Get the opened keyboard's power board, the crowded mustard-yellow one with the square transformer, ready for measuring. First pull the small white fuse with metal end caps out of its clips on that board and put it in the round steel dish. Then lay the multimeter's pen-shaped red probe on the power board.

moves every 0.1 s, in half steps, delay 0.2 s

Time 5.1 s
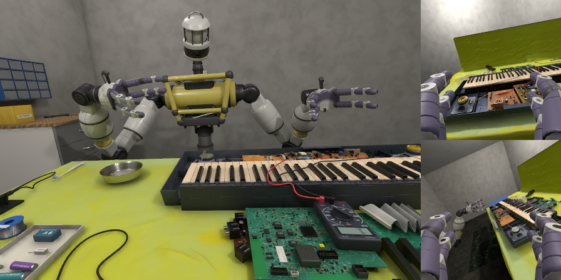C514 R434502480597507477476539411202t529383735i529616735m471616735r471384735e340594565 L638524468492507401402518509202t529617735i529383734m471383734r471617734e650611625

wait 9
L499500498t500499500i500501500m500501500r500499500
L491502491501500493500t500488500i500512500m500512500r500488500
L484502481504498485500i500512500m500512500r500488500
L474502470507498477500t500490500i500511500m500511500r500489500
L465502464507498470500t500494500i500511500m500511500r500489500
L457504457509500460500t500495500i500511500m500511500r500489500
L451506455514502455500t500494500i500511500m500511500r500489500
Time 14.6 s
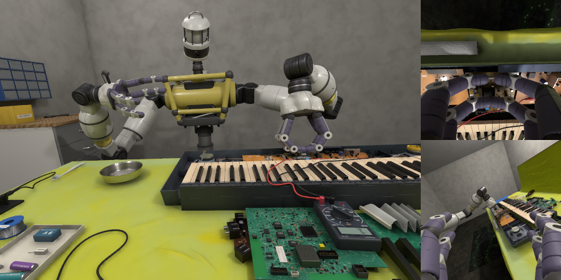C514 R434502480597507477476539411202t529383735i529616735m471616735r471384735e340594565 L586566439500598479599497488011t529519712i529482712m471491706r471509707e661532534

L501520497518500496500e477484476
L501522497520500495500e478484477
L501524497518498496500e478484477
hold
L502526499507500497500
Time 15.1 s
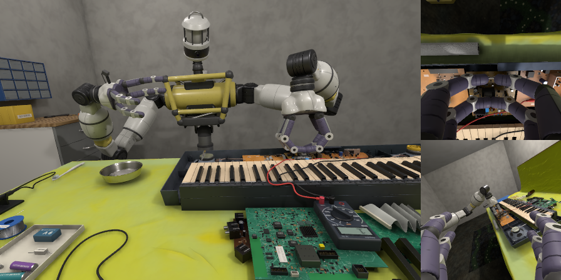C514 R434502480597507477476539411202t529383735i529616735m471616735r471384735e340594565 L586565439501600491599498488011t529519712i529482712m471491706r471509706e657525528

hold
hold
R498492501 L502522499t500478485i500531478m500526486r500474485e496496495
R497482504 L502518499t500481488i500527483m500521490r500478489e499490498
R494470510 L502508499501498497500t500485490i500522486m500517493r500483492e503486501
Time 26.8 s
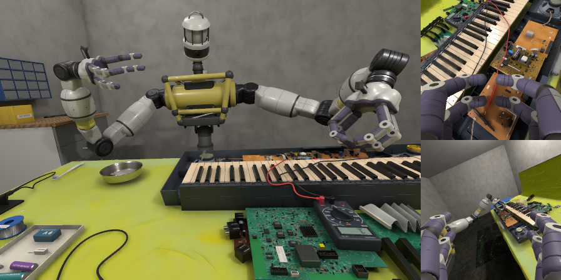C514 R406472498597507477476539411202t529383735i529616735m471616735r471384735e321575563 L619556419451582470456506589020t529523711i529477711m471478710r471523711e669544547

hold
L490496498500496500500
L481494498500494500500
L477506498499494498500
L477524498499494498500e504508509
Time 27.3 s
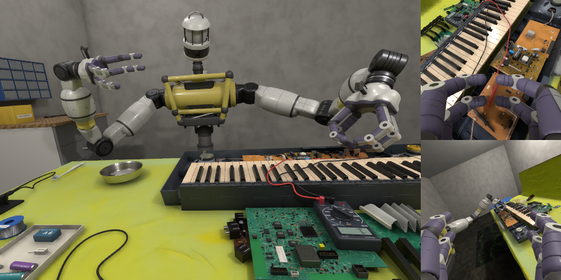C514 R406472498597507477476539411202t529383735i529616735m471616735r471384735e321575563 L618555418452582469454507588020t529523711i529477711m471478710r471523711e669544548

L484534499
L496532500
L502526499499500503500
L502522499
L500516500
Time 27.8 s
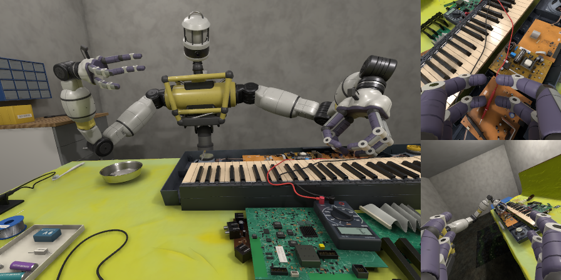C514 R406472498597507477476539411202t529383735i529616735m471616735r471384735e321575563 L614562418454582467451508587020t529523711i529477711m471478710r471523711e670547550

L500508500
L500506500
Lt500495500i500506499m500505500r500496500
L500504500r500496501
Lt500495500r500496501
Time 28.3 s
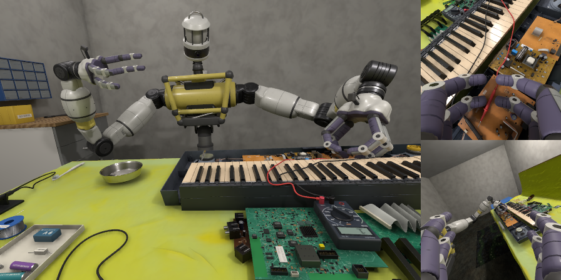C514 R406472498597507477476539411202t529383735i529616735m471616735r471384735e321575563 L614564418453582467451507587020t529523711i529477711m471478710r471522710e670548551

Lt500496500i500505500m500505500r500496501
Lr500496501
Lt500496500i500504501m500505501r500496501
Lt500496500i500505500m500505500r500496501
Lt500496500i500505500m500499500r500501500
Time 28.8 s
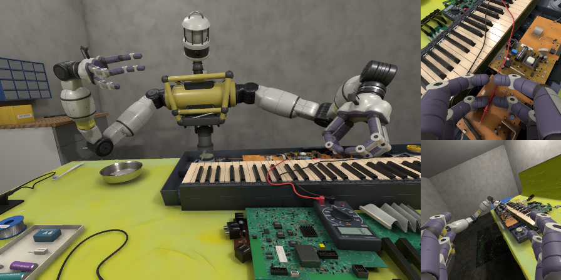C514 R406472498597507477476539411202t529383735i529616735m471616735r471384735e321575563 L614564418453582467451507587004t529515711i529486710m471485710r471516710e670547551

Lt500496500m500499499
L499502498t500500499i500502498m500504498r500497498
L500494500r500496499
L500486500t500500498i500503498m500505499r500495499
L500476500
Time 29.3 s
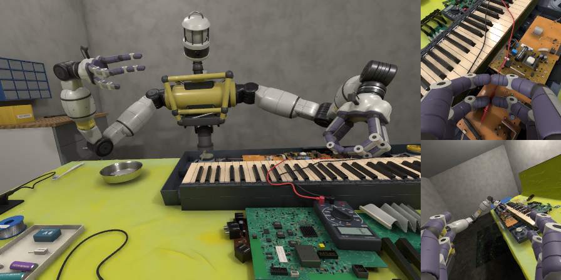C514 R406472498597507477476539411202t529383735i529616735m471616735r471384735e321575563 L614564418453582467451507587000t529512711i529489711m471487710r471515710e670547550

L500470500i500502499
L500468500
L500466500
L500468500
L500476500
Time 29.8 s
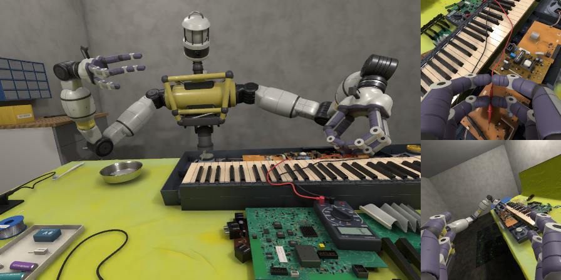C514 R406472498597507477476539411202t529383735i529616735m471616735r471384735e321575563 L614558418453582466451507587000t529512710i529490710m471487711r471514711e670545549

L500484500
L499492498
hold
hold
hold
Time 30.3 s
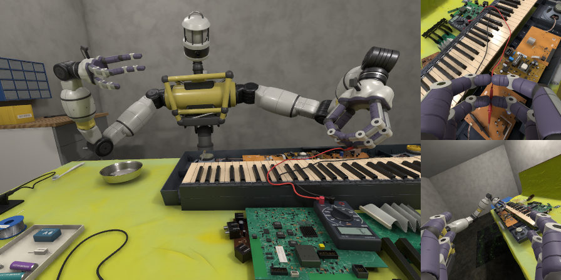C514 R406472498597507477476539411202t529383735i529616735m471616735r471384735e321575563 L614552418453582467451507587000t529512710i529490710m471487711r471514711e669543547

L492498502500504500500
L484494503502508499500
L472492507503514501500
L462490509503520501500
L452490510503524501500
L439490512504528500500
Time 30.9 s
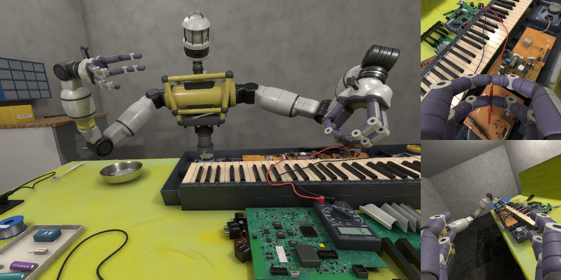C514 R406472498597507477476539411202t529383735i529616735m471616735r471384735e321575563 L610551419450582471458506590000t529513710i529490710m471487711r471514711e666543543

L434494514504530500500
L430496516504532500500e462488458
L428500517504532500500e472476465
L429504514504530500500e476472469
L435508514504526500500e481472474
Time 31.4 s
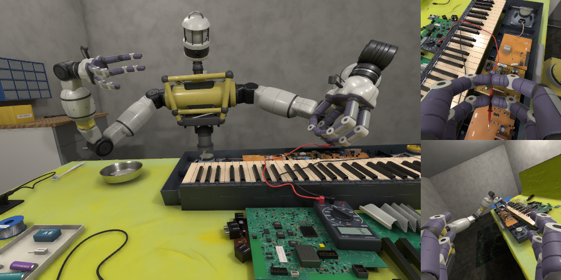C514 R406472498597507477476539411202t529383735i529616735m471616735r471384735e321575563 L595549423445582486481504598000t529513710i529490710m471487711r471514711e658541534

L442514513504522503500e481484478
L454522511504518503500e481500485
L466528508501514502500
L480530505501508502500
L490526503
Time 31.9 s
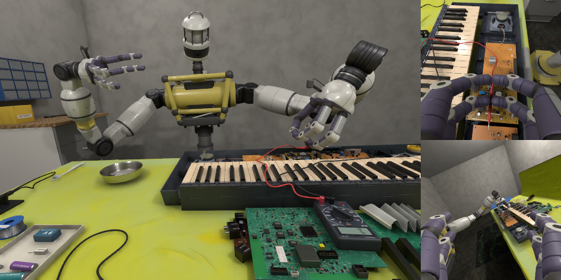C514 R406472498597507477476539411202t529383735i529616735m471616735r471384735e321575563 L578552427443582502505500600000t529513710i529490710m471487711r471514711e653536527

L498520501
L500514500t500499500
L500508500t500501500i500498500m500501499r500500499
Lt500506500i500493500m500495499r500504500
Lt500509501i500489501m500492500r500508501
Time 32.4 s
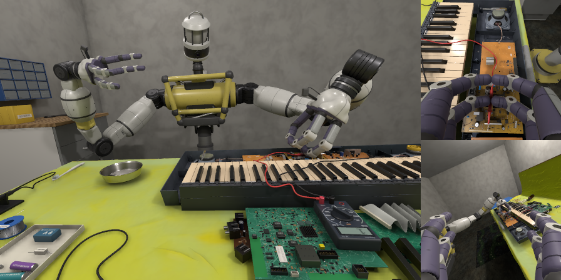C514 R406472498597507477476539411202t529383735i529616735m471616735r471384735e321575563 L575558428443582505508500600000t529513710i529490710m471487711r471514710e652539527

Lm500492500r500508502
Lm500495500r500509502
Lt500501500i500498500
Lr500507503
hold
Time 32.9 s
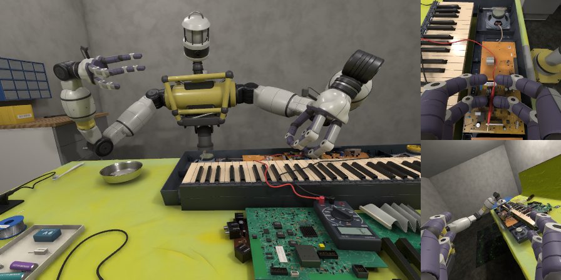C514 R406472498597507477476539411202t529383735i529616735m471616735r471384735e321575563 L575558428443582505508500600017t529522711i529479711m471479711r471520709e652539527

hold
hold
hold
Lr500502503
hold
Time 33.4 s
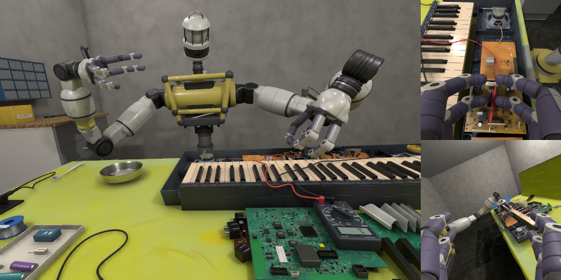C514 R406472498597507477476539411202t529383735i529616735m471616735r471384735e321575563 L575558428443582505508500600018t529522711i529478711m471478711r471523710e652539527

hold
Lr500501502
L500504500
L500494500r500501502
L501480502r500501502
L504462503r500499500
L508446507499498503500t500506500i500494500m500494500r500504498e512470503
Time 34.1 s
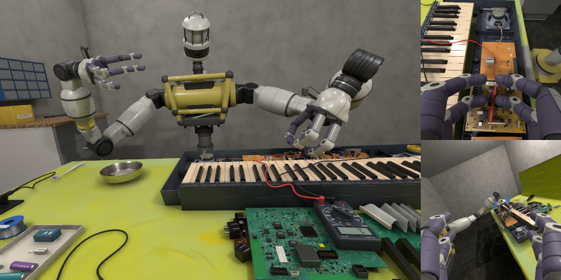C514 R406472498597507477476539411202t529383735i529616735m471616735r471384735e321575563 L575557428443582505508500600018t529522711i529478711m471478711r471524712e651539527

L514436515499492503500t500516502i500482505m500482505r500515503e526466512
L523426524500488504500t500517511i500479515m500479515r500521515e532472520
L531428532499486507500t500516516i500483515m500484515r500516515
L536436538500484509500m500492510r500508510
L544446545501480511500t500507507
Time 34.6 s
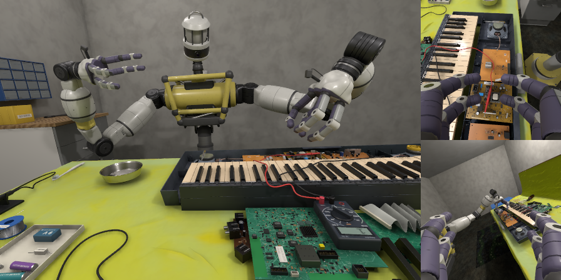C514 R406472498597507477476539411202t529383735i529616735m471616735r471384735e321575563 L579541432441581500501501600053t529538718i529459721m471459721r471541722e656533529

L549452550501478511500t500502502m500499501
L544462545501480511500t500500499
L535474536500484509500
L524486526501490506500
L517492516503494505500
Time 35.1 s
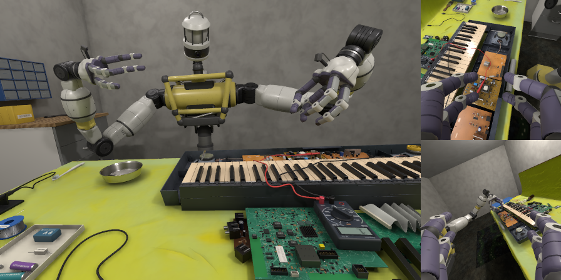C514 R406472499597507477476539411202t529383735i529616735m471616735r471384735e321575563 L589528443437576487482501598065t529545728i529455727m471455727r471545728e671531545

L508494507
Lt500501500
hold
hold
hold
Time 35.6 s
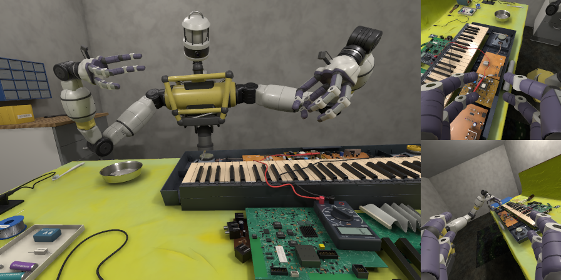C514 R406472498597507477476539411202t529383735i529616735m471616735r471384735e321575563 L592526446435574485478500597065t529545727i529455727m471455727r471545728e676530552

hold
hold
L500500500
hold
hold
